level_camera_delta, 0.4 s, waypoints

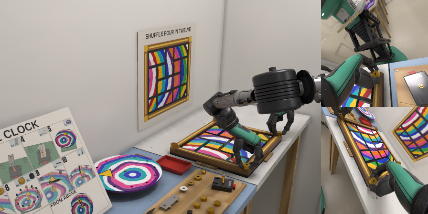R 481 531 1296, -3 100 0, -100 -3 -1, 18, tips 14 31 124, 24 63 125, 6 65 125, -10 42 56, -22 42 51. L 283 529 1018, 3 100 -1, -99 3 15, 18, tips 16 -31 124, 24 -63 125, 6 -64 125, -10 -42 56, -22 -42 51. Base. Camera 574, 0 32 95, 100 -1 0

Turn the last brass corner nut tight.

R498499500500596501485t503510498i499496499m500495498r500501500l500500500 L500499501499595500485t499489497i499505498m501505499r500499499l500500500 B500500500
